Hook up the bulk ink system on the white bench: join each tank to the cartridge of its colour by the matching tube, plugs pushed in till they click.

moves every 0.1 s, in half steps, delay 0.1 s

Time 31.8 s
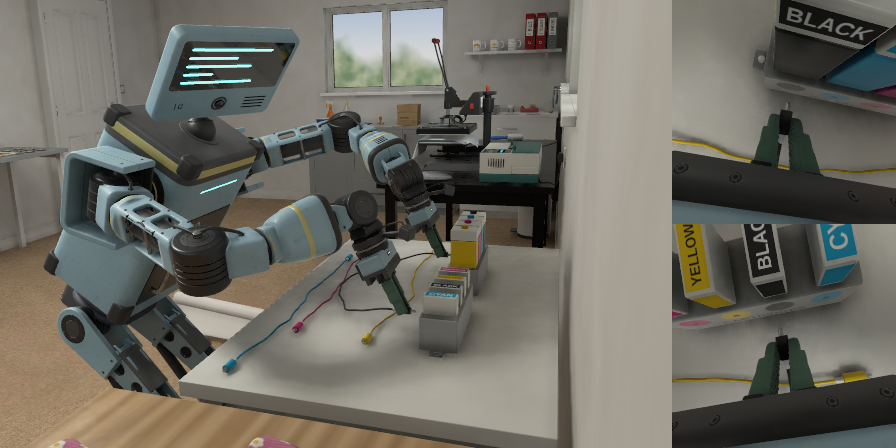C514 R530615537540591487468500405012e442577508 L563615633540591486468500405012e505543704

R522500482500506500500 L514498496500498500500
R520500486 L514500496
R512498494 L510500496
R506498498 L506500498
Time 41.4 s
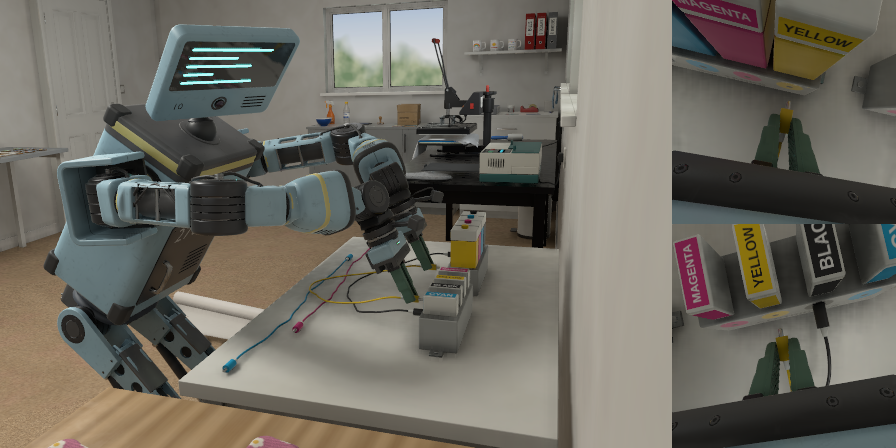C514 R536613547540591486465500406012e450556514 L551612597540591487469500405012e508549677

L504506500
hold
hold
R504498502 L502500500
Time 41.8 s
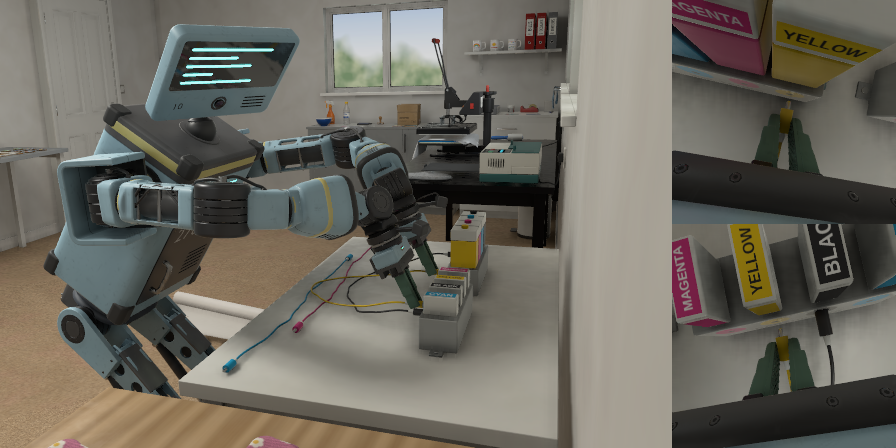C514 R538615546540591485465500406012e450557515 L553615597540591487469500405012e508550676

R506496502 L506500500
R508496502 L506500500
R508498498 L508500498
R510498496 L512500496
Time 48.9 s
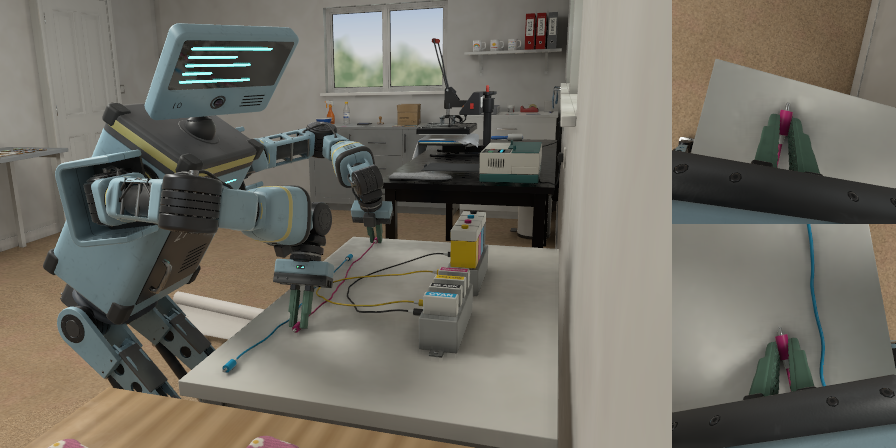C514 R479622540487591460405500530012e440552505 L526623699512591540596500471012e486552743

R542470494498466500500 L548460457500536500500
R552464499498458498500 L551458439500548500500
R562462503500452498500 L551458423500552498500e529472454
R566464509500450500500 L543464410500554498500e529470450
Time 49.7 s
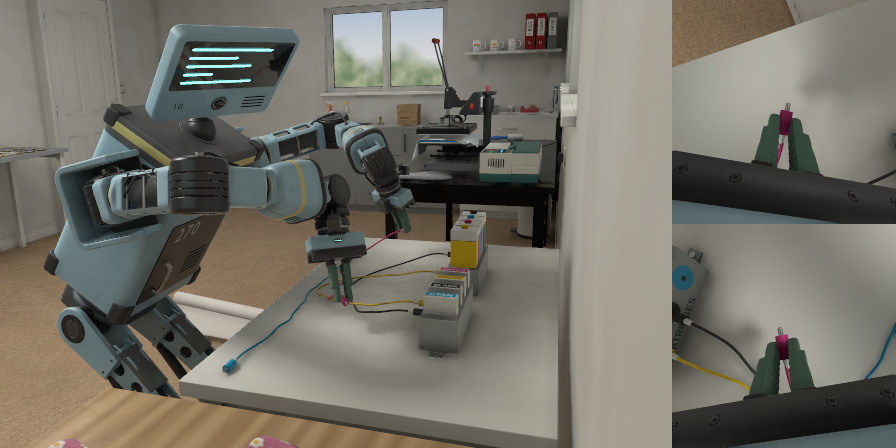C514 R503609541513591460405500468012e444545509 L545608669535591524557500418012e497543725

R566486535500448498500 L515490394500556500500e523494444
R564490539500448500500 L513494394498554500500e521496444
R564496541500448500500 L511500394498554500500
R564502539500450500500 L511504394500554500500
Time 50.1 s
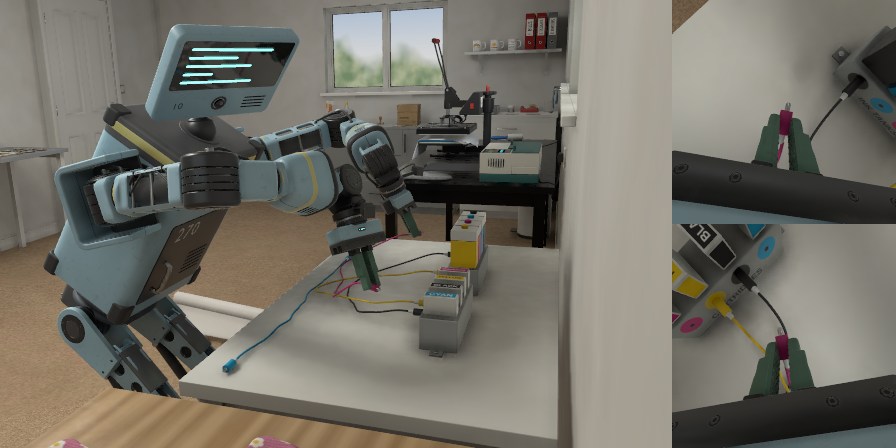C514 R518605549527591468424500435012e448544514 L549605646541591508519500402012e502541713

R562508537500450500500 L511508394500554500500
R556514533500452498500 L513514400498550500500
R552520527500460498500 L515518412498542498500
R548526519500474500500 L519524428500524498500
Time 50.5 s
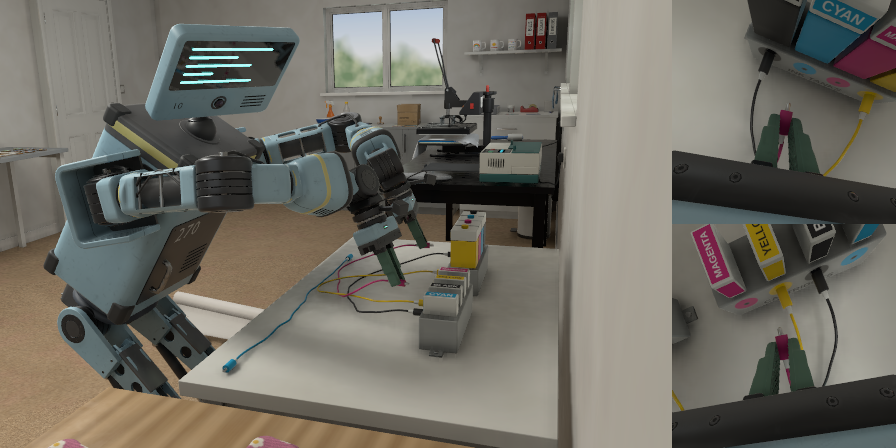C514 R531607557537591480454500411012e452547519 L551607623541591491479500402012e506543699

R544530511500488500500 L523530442
R534528502500496498500 L522530462
R522520498 L520522482
R510510498 L510512494
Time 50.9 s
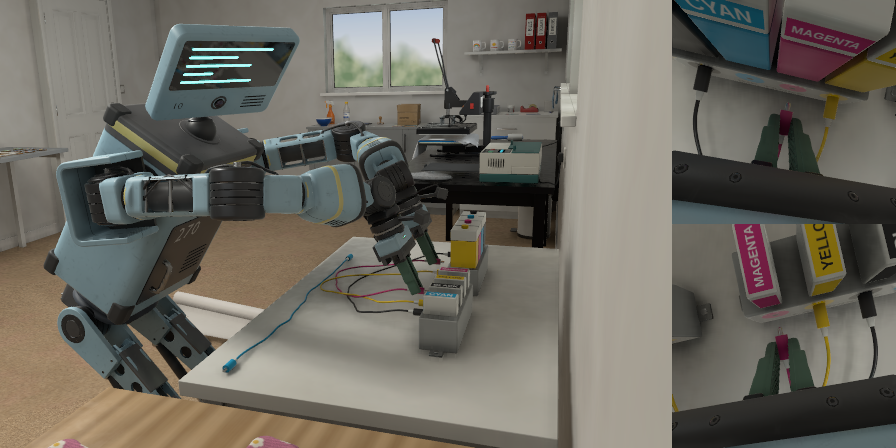C514 R541613559540591485465500406012e456552524 L556613610540591487469500405012e508548688

hold
hold
hold
R506500498 L506498500
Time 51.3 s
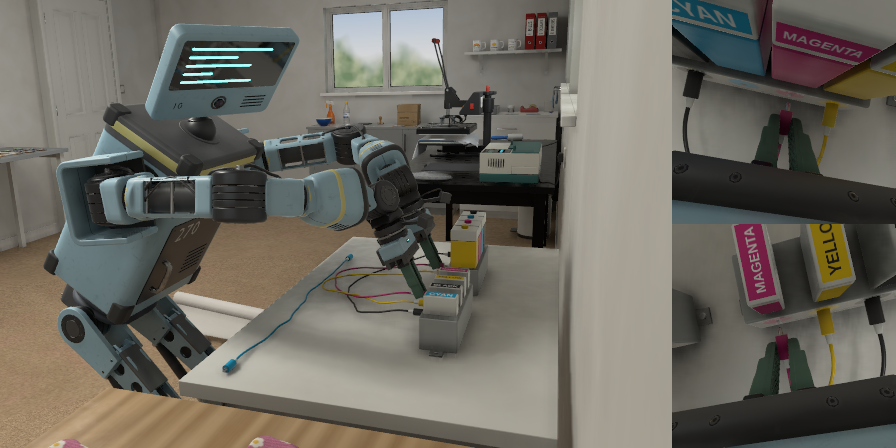C514 R542615559540590485465500406012e457553525 L557615609541590487469500405012e508549686

R510500496 L512498498
R514500496 L514500496
R516500496 L514502494
R520498492498500498500 L520500494498500498500
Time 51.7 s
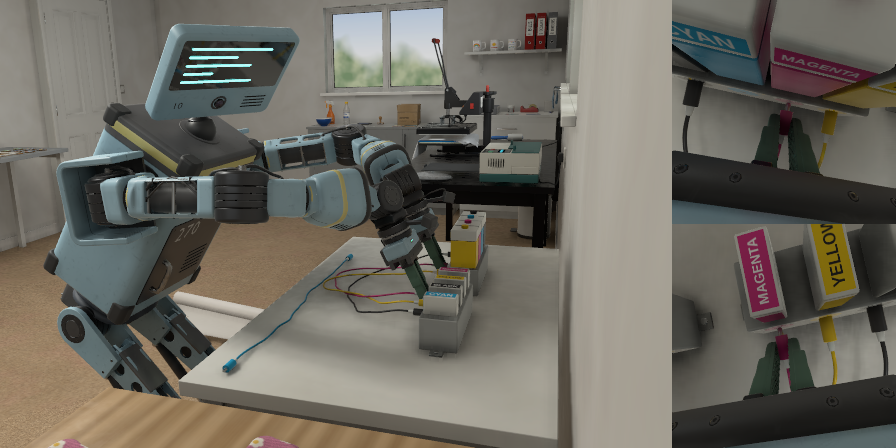C514 R544615558540591485465500406012e457554526 L560614608540591487469500405012e508550685

R526500488498500494500 L526500492498500496500
R534500486498500492500 L532500488498500494500
R538498484498500490500 L536500486496500492500
R540500484 L538500488
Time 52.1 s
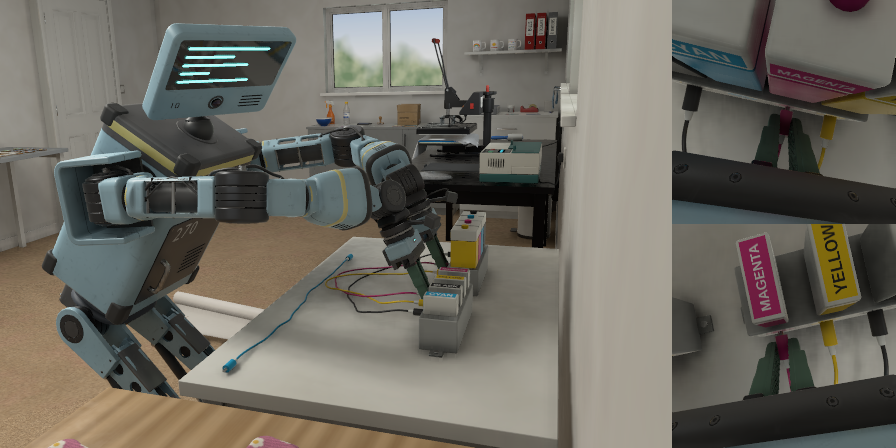C514 R545615558539591485465500406012e458555528 L561614608540591488469501405012e508551683

R540500484 L538500488
hold
hold
hold
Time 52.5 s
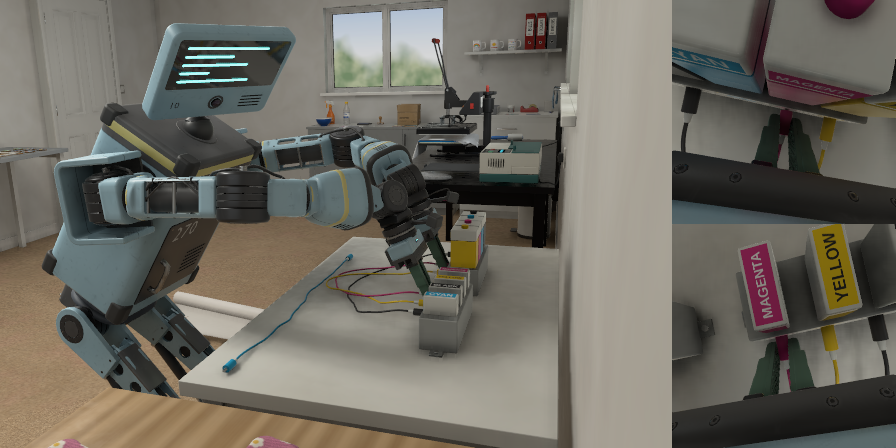C514 R546614558539591485465500406012e459555529 L561614608540591487469500405012e508551682

hold
R536500486498500490500 L536502488
R540500484 L536504488
hold
L536504488
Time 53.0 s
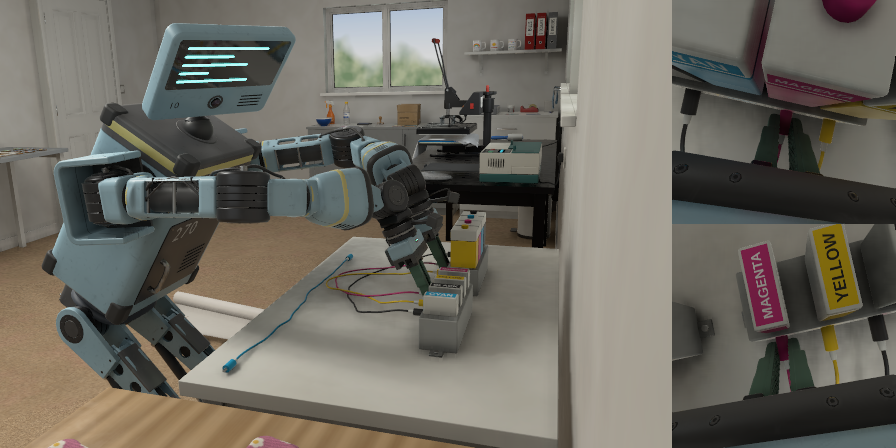C514 R546614557539591485465499406012e459555529 L562614607540591487469500405012e508552682

L536504488496502492500
hold
R534500486 L532504490
R518500492500500494500 L516502494496500496500e500488502
R500500500502500498500 L500500500498500500500e500486508
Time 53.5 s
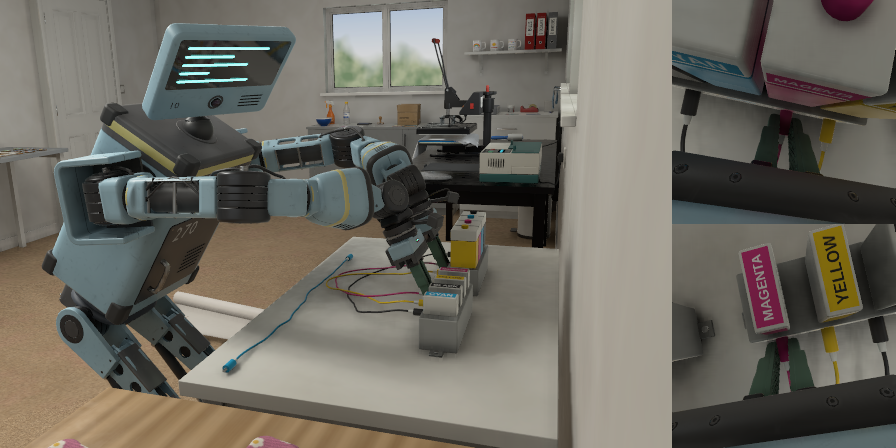C514 R546614557539591485465499406012e459555529 L562614607541591487469501405012e508551682

R496500500 L498498502
R498500500500500500500
R498500500
hold
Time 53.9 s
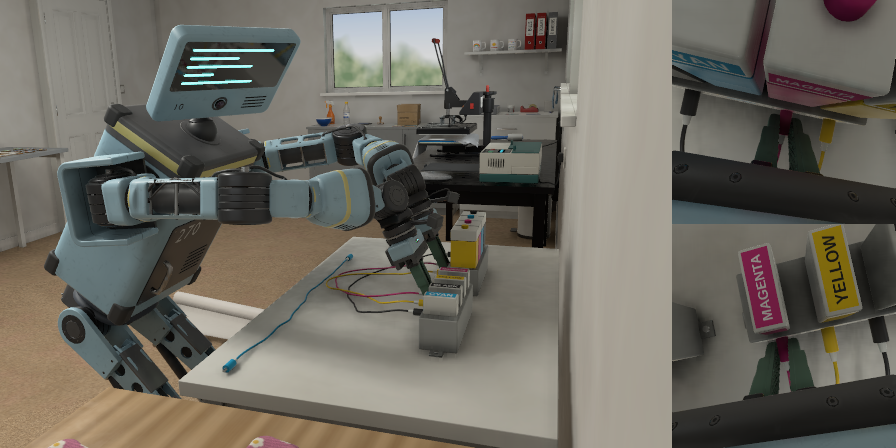C514 R546614557540591485465500406011e459554527 L562614607541590487469500405012e509549684

R498500500500500500514 L498498500500500500514
hold
L498496500
R500498500
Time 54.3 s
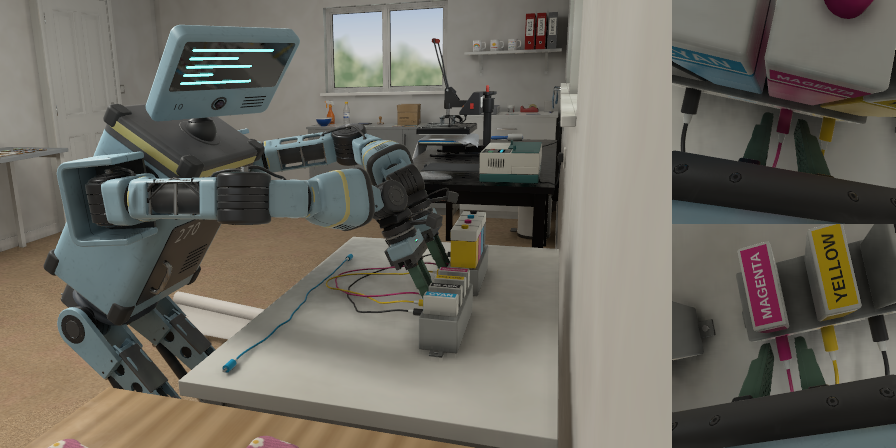C514 R546614557540590485465500406025e458554527 L561614608541590487469500405026e508549684

R498494500 L500496500
R492484502 L494486502
R482472500500502500500e492474490 L484472508500498500500
R458464492500508500500 L472464518500488500500
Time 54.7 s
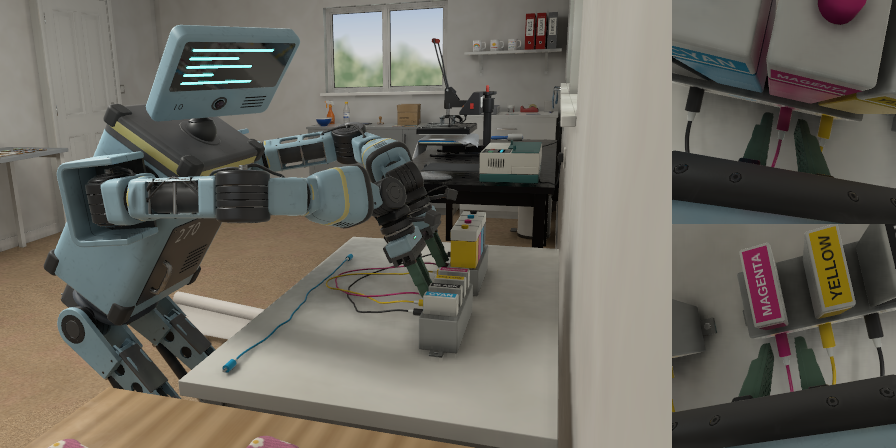C514 R545612558540591485465500406025e458554527 L560612608541590487469500405026e508549684

R432462479500518500500 L462464528500474500500
R410468461500534502500 L450470537500462502500
R397478447500546502500 L441478545500454502500
R391488439500552500500 L437486553500450500500
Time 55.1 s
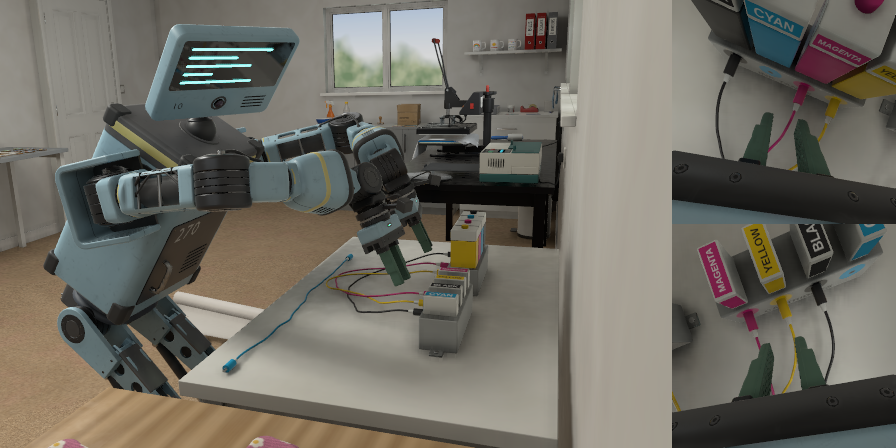C514 R529604552536591478448500415025e451546518 L551604615542591496491499400026e507542689

R391494433500554500500 L437492555500448500500
R391500431502554502500 L437498557500448502500
R395504431502552502500e439492449 L437502559502448502500e492480518
R395506429500552502500 L437504559502448502500e494486516
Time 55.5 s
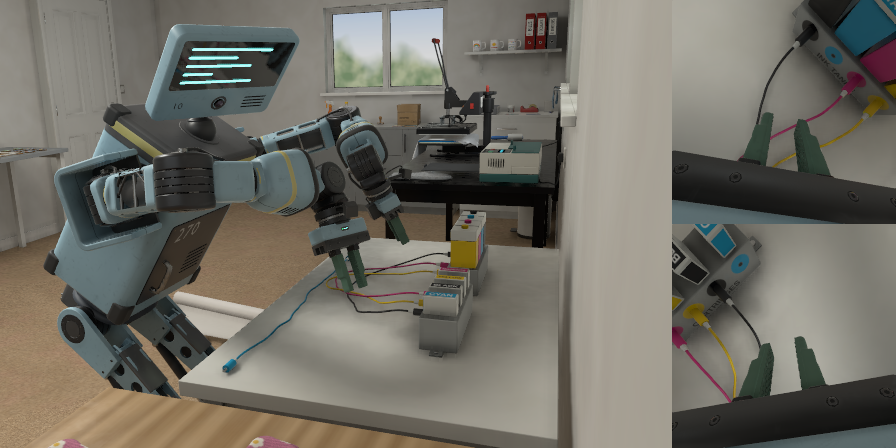C514 R505603538526591466419501441025e438543505 L537603627541591512529499404026e505538695

R393508427500554502500 L435508559500448500500e496496520
R395510427500554502500 L437512559500448500500e496496522
R397512429500554502500 L439514557500450502500
R399516429500554502500 L439518557500450502500
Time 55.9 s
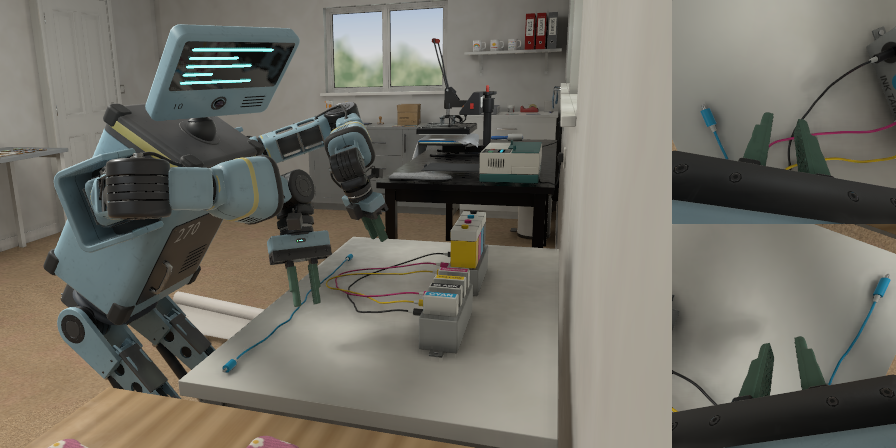C514 R482605522510591459403501477025e423543494 L523605640534591526563499423026e504536699

R399520429500552502500 L439522557502448502500
R407522435500548500500 L443524553502452502500
R419522443500544500500 L451524545500458500500
R433524453500536502500 L462524536500464500500
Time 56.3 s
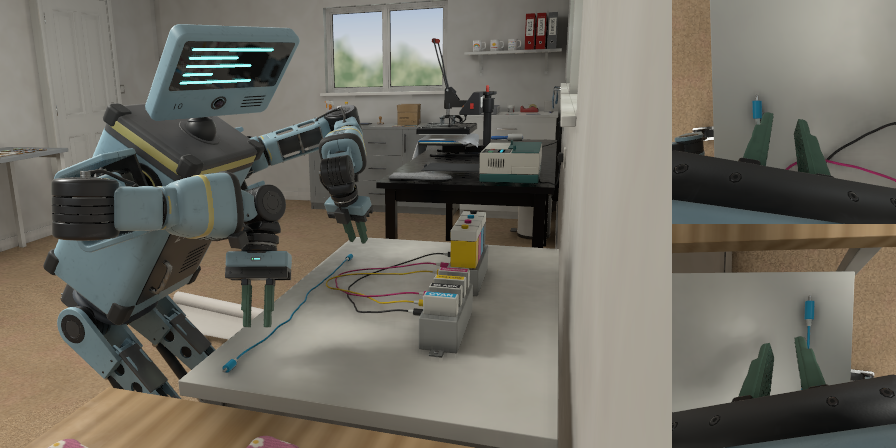C514 R460609507494591458401501515025e404549486 L510609652521591537587500451026e504538705

R448524463500528502500 L472524526500472502500e500510512
R468524476500516500500 L482526518500484502500e500508506
R482522486 L490524510500494500500
R492514494 L496514504500498500500
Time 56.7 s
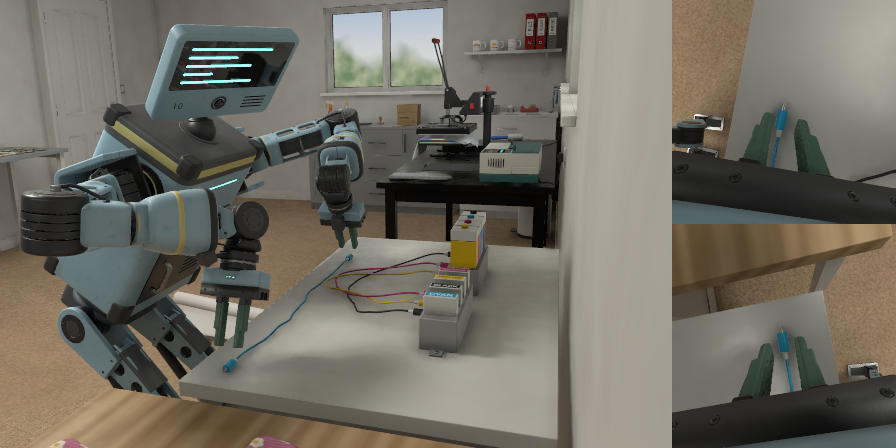C514 R450615500487591460405500532025e393553484 L505615657514591540594500467026e503540708

hold
hold
hold
R506510498500502500500 L502510498
R510520498500504500500 L504522498500498500500
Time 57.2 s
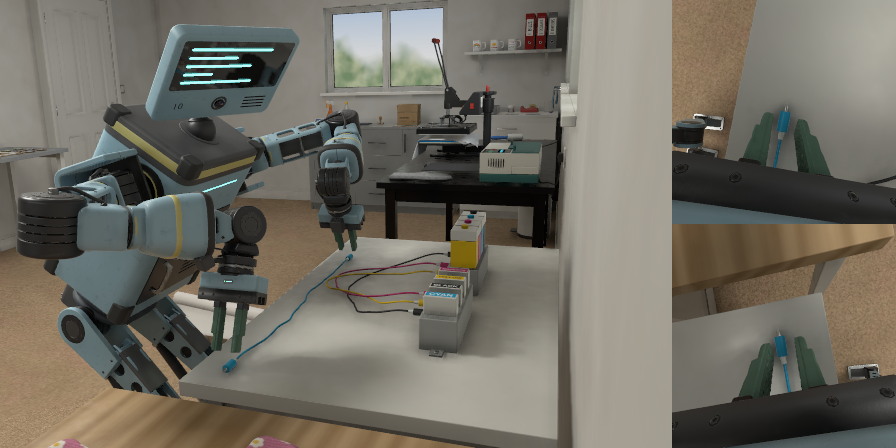C514 R450616500487591460405500532025e392554484 L504616657514591540594500467026e504541708

R508526498500504500500e516498504 L504526500
R504526500500502500500 L502526500500498500500
R500522500500502500500 L500522500
R500518500 L500516500
